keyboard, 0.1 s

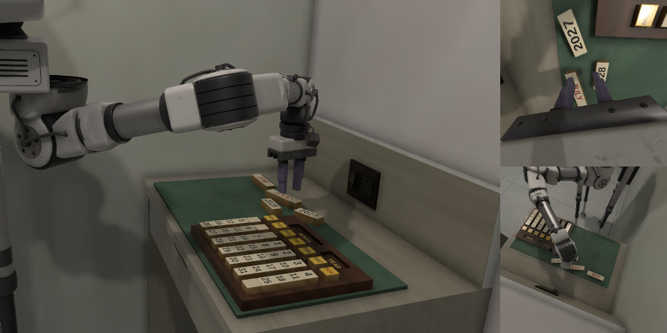R 112 366 1111, 0 100 0, -80 0 -60, 34. Camera 437, 1 28 96, 100 -5 0

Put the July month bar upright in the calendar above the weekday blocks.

> a2 f4 w14 q1
